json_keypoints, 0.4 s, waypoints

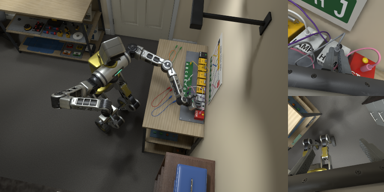R 339 -318 335, 0 0 -100, 0 -100 0, 110. L 690 311 71, 54 63 -56, 76 -65 0, 11. Base. Camera 836 -627 1634, -30 39 -87, 77 64 3
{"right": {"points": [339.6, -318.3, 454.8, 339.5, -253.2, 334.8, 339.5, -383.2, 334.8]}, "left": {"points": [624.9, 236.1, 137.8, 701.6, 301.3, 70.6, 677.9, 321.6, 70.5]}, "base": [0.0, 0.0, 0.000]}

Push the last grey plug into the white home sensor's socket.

{"right": {"points": [339.1, -318.4, 454.9, 339.0, -253.3, 335.0, 339.1, -383.3, 334.9]}, "left": {"points": [623.8, 236.0, 139.8, 707.5, 295.2, 72.6, 669.8, 327.6, 72.5]}, "base": [-0.1, 0.0, 0.000]}
